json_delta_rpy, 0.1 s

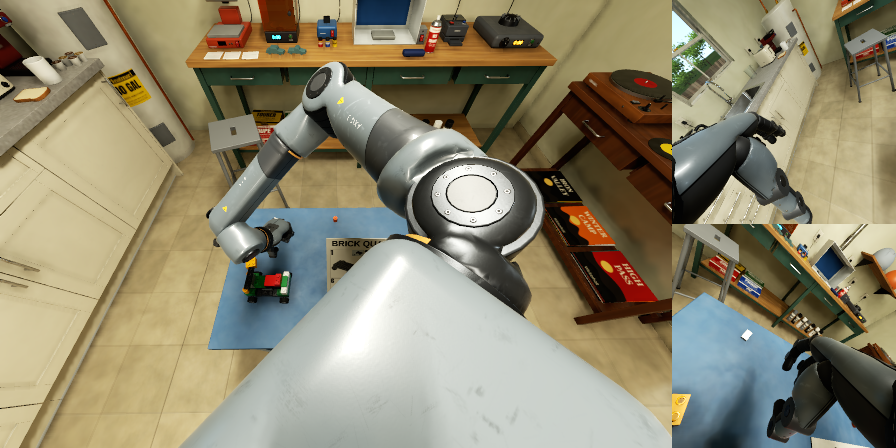R 451 -169 89, -7 -6 -100, 44 -90 3, 27, tips 17 17 107, 27 76 109, 6 44 75, -13 40 66. L 433 472 414, 1 0 -100, -100 0 -1, 96, tips 17 13 122, 29 -106 123, 6 -107 125, -18 -107 121. Base. Head -46 58. Camera 98 -49 720, 37 -39 -85, -72 -69 0

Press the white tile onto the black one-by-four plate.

{"right": {"position": {"x": 22.7, "y": -9.8, "z": -5.9}, "rotation": {"roll": 0.7, "pitch": -0.9, "yaw": -1.1}, "grip": 0.27}}
